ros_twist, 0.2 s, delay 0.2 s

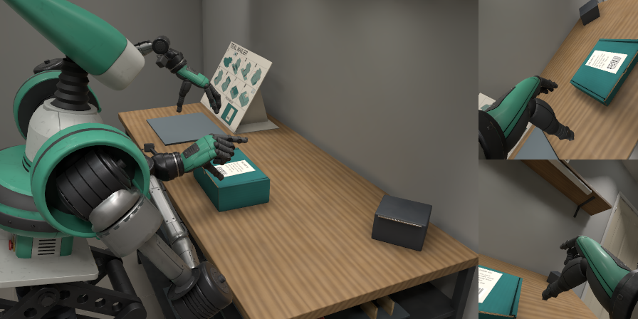R 447 8 956, 87 -1 -49, 48 -17 86, 71, tips 15 -12 123, 15 104 124, 6 43 74, -10 40 66, -22 39 59. L 499 351 971, 1 0 -100, -87 50 -1, 96, tips 15 12 123, 21 -106 124, 4 -106 126, -13 -107 122, -28 -104 102. Base. Camera -34 -966 1452, 42 81 -42, 89 -45 1

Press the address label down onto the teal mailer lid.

finished: true
